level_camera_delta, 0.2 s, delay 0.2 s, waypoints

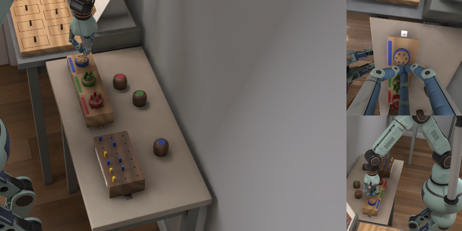R -220 1303 1534, -1 100 -1, 100 1 -8, 4, tips 0 -10 146, 9 5 147, -9 5 146. Base. Camera 1427, 5 72 69, 100 -7 0

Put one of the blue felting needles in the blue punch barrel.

R499525499500500500496t500505498i492496496m507496496 B500500500
